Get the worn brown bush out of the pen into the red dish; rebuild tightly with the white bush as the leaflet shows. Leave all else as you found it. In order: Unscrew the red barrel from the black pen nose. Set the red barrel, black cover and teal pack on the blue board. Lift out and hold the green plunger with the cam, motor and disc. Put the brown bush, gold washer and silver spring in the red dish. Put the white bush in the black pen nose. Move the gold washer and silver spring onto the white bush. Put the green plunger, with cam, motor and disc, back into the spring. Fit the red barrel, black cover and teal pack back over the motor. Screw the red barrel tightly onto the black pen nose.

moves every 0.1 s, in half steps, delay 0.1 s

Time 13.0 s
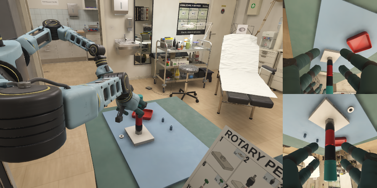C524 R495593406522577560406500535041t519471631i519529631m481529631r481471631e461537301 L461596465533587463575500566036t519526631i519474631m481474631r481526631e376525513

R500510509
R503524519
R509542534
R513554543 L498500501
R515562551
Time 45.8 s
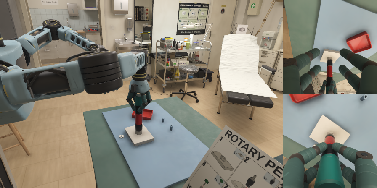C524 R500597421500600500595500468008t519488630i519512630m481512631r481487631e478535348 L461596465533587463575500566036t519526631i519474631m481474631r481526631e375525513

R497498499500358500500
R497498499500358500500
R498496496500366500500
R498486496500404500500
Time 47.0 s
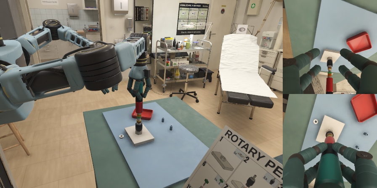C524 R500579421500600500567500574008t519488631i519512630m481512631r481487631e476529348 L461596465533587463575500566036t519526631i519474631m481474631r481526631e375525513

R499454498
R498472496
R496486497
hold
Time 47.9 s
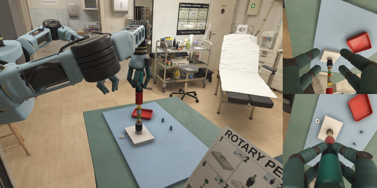C524 R500571421500600500568500574008t519488631i519512630m481512631r481487631e475526349 L461596465533587463575500566036t519526631i519474631m481474631r481526631e375525513

R503498442500518500500
R506500422500524500500
R507502406500530500500
R508506399500534500500
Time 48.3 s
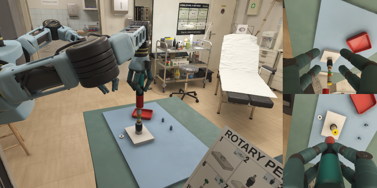C524 R501571409500600500576500565008t519488631i519512630m481512631r481487631e475527338 L461596465533587462575500566036t519526631i519474631m481474631r481526631e375525513

R510514398500536500500
R509522401499538503500
R509532405499540503500e480518423
R507542410499540503500
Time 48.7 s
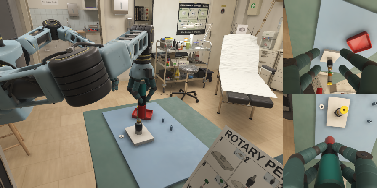C524 R503574395500600500587500549008t519488631i519512630m481512631r481487631e473529326 L461596465533587462575500566036t519526631i519474631m481474631r481526631e375525513

R505552418500542500500
R504564426498542501500t499502499i501496499m500497499r501504498
R503574437498542501500
R503580449498542501500
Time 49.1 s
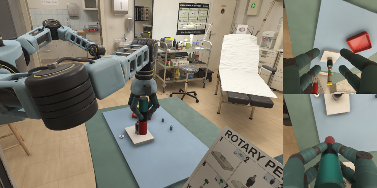C524 R505585380500600500597500523007t519488630i519512630m481512631r481487630e469535312 L461596465533587463575500566036t519526631i519474631m481474631r481526631e375525513

R502588461500540500500
R500592470500540500500
R500594478500536500500
R497592486500534500500
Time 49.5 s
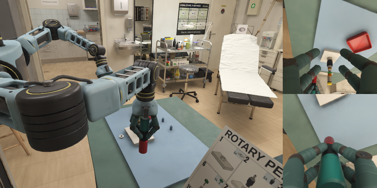C524 R505601374499600500600501500007t518488630i519512631m481513631r481488630e467540308 L461596465533587463575500566036t519526631i519474631m481474631r481526631e376525513

R496578493499526498500e504518503
R496560497501518497500e505512506
R497542499501510497500e503504505 Le501506502
R497530499
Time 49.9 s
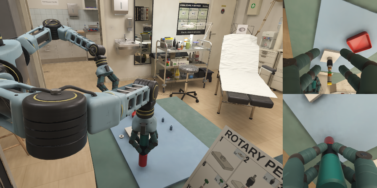C524 R505613373500600500599500487007t518488630i519512631m481513631r481488630e467543308 L462596465533587463575500566036t519526631i519474631m481474631r481526631e376524513

R497516499
R497506499i500497499r500503500
Rt500501500i500499500m500499500r500501500
Rt500499500i500501500m500501500r500499500
Rt500496500i500503500m500504500r500497500
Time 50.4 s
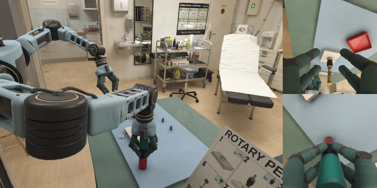C524 R505615373500600500599500487007t518488630i519512631m481513631r481487630e467543308 L461596465533587463575500566036t519526631i519474631m481474631r481526631e375525514

Rt500495500i500505500m500505500r500495500
hold
Rt500497500m500503500
hold
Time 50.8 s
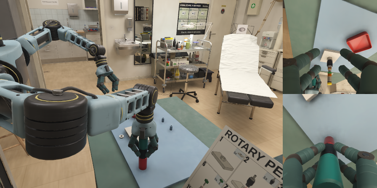C524 R505615373500600500599500487016t519483631i519516631m481517631r481483630e467543308 L461596465533587463575500566036t519526631i519474631m481474631r481526631e375525514

R497496499t500495500i500506500m500505500r500496500 L499498498t500499500
R498486501r500496500 L506498490
R498470501i500505500m500504500r500496500 L516496478
R498446501i500503500 L531492461
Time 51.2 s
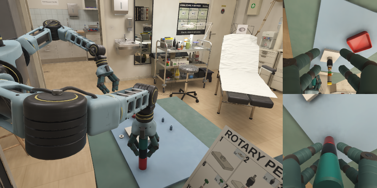C524 R505614373500600500599500487026t519479631i519521631m481521631r481479631e467543308 L462596464532587463575500566035t519525631i519474631m481474631r481526631e376525513

R497424499t500499500 L545488445
R497408499502502499500m500501500 L560484425499498498500
R498400501507508496500 L570484414e588482445
R498408510524522485500 L578482407e592484434
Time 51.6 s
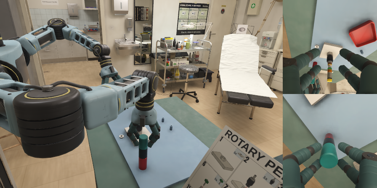C524 R505600373501600502599499485029t519477631i519523631m481523631r481478631e466540306 L472593453532587463575501566035t519525631i519474631m481474631r481526631e389523507

R498422522541538474500 L580480406
R495452543556548468500 L579480404
R493478565565552468500 L575480406
R493500576566548475500 L571482415
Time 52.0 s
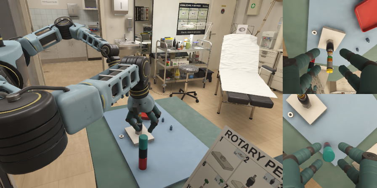C524 R506590378518596522593491464030t519477631i519523631m481523631r481478631e461540299 L484591439532587463575501566035t519525631i519474631m481474631r481526631e400521498

R491508577563542478500 L561486427
R491508564553532486500 L546488446
R490506546540520490500 L530492462
R492502527524510494500 L515492481
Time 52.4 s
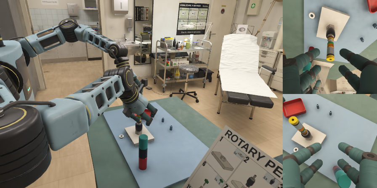C524 R506591390537581546581497441030t519477631i519523631m481523631r481478631e456544295 L495589427532587463575501566035t519525631i519474631m481474631r481526631e411523486

L505496493
hold
R496500502
hold
hold
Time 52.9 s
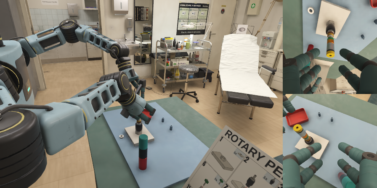C524 R505591393539577550579500439030t519477631i519523631m481523631r481478631e455545294 L496588425533587463575500567035t519525631i519474631m481474631r481526631e413524483

hold
hold
L495498503
hold
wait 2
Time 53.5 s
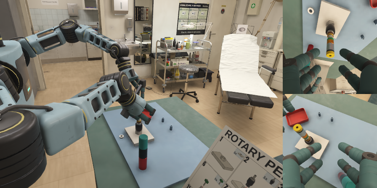C524 R505591393539577551579500439030t519477631i519523631m481523631r481478631e455545294 L496588426533587463574500567035t519525631i519474631m481474631r481526631e413523483

hold
L501508497
L505518493
L511534487
L516544483
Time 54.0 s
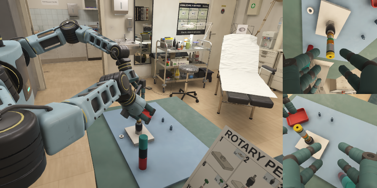C524 R505591393539577550579500439030t519477631i519523631m481523631r481478631e455545294 L497591425533587463575500567035t519525631i519474631m481474631r481526631e414525482

L517550480
L517548480501500497500
L517546480
L514546479
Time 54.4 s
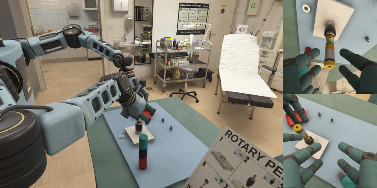C524 R505591393539577550579500439030t519477631i519523631m481523631r481478631e455545294 L500599422533587463575500566035t519525631i519474631m481474631r481526631e417529479

L511540483
L509530486
L503516494
hold
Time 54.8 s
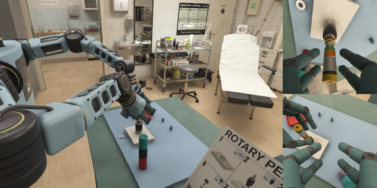C524 R505591393539577550579500439030t519477631i519523631m481523631r481478631e455545294 L503605419534587463575500566035t519525631i519474631m481474631r481526631e420534475

hold
Lt500495500i500506500m500505500r500495500
hold
Lt500495500m500505500r500495500
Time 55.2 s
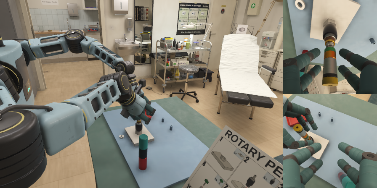C524 R505591393539577551579500439030t519477631i519523631m481523631r481478631e455545294 L503606418534587463575499567028t519522631i519477631m481477631r481523631e420535475

Lt500495500i500506500m500505500r500495500
Lt500495500i500506500m500505500r500495500
Lt500495500i500506500m500505500r500495500
Lt500495500i500506500m500505500r500495500
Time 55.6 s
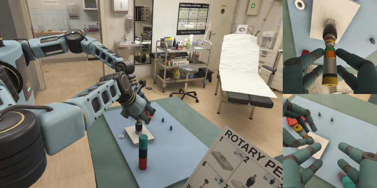C524 R505591393539577551579500439030t519477631i519523631m481523631r481478631e455545294 L503606418534587463575499567018t519517631i519483632m481483631r481517631e420535475

Lt500500499i500500499m500505500r500495500
Lt500500499i500500499m500505500r500495500
Lm500505500r500495500
Lm500505500r500495500
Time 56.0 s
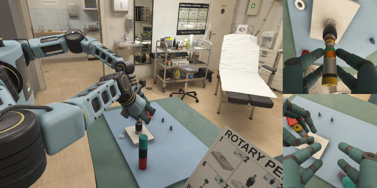C524 R505591393539577551579500439030t519477631i519523631m481523631r481478631e455545294 L503606418534587463575499567019t519517631i519482631m481488631r481512631e420535475

Lm500505500r500495500
Lm500505500r500495500
Lm500505500r500495500
Lt500498500i500504499m500502499r500498499
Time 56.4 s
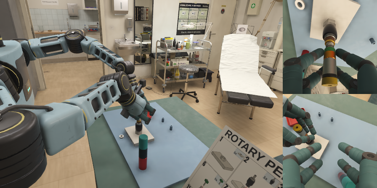C524 R505591393539577551579500439030t519477631i519523631m481523631r481478631e455545294 L503606418534587463575499567019t519517631i519482631m481493631r481507631e420535475

Lt500495498i500509497m500507496r500493496
Lt500492497i500514495m500511494r500489494
Lt500492497m500511494r500489494
Lt500492497i500513495
hold
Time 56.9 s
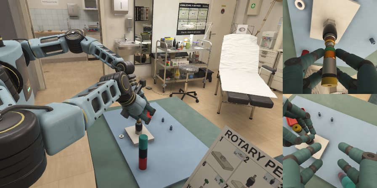C524 R505591393539577551579500439030t519477631i519523631m481523631r481478631e455545294 L503606418534586463575499567016t519516630i519484631m481494630r481506630e420535475

hold
L496488502
L496476502
L496462502
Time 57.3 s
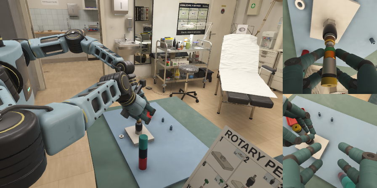C524 R505591393539577551579500439030t519477631i519523631m481523631r481478631e455545294 L503605418534586463575499567016t519516630i519484631m481494630r481506630e420535475

L496452502
L491442505
R497498504 L482438514
R497498515 L466450534
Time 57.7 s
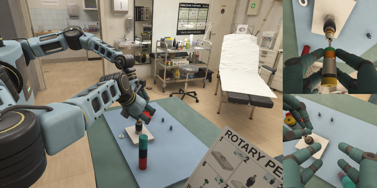C524 R505591393539577551579500439030t519477631i519523631m481523631r481478631e455545294 L502596419534586463575499567016t519516630i519484631m481494630r481506630e418529476

R493500533500502500500 L450468556
R490500562e546482548 L438488571
R487502588e560478568 L433500578
R486502611e572472593 L429506580
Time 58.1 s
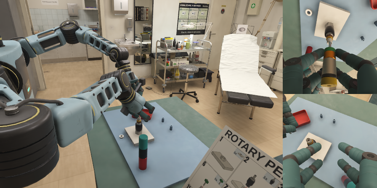C524 R505591399539577550578500438030t519477631i519523631m481523631r481478631e459544297 L495592428535586463574499567016t519516630i519484631m481494630r481506630e413525484

R485506621e571478605 L428508578
R485522609 L429506576
R487542586 L429508576
R489550553 L429508576
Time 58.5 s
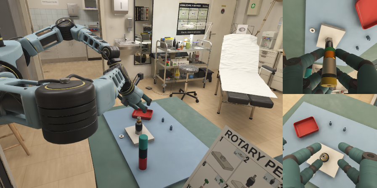C524 R503594418540577550578500438030t519477631i519523631m481523631r481478631e470540313 L483593441535586463574499567016t519516630i519484631m481494630r481506630e402522496

R492544524 L429508576e430504555
R497528506 L429508576e427504550
L431508575
R497504499 L435508570
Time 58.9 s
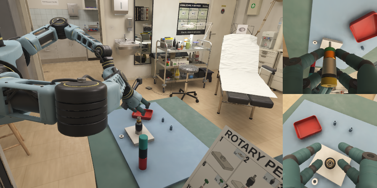C524 R502601423540577550578500438030t519477631i519523631m481523631r481478631e474543320 L471594455535586463574499567016t519516630i519484631m481494630r481506630e386522508

L441508565
L455504551
L467504536
L481502519
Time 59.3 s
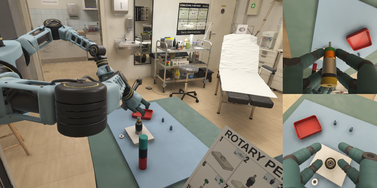C524 R502601423540577550578500438030t519477631i519523631m481523631r481478631e474543320 L462595464535586463575499567016t519516630i519484631m481494630r481506630e376525513

hold
hold
hold
hold
hold
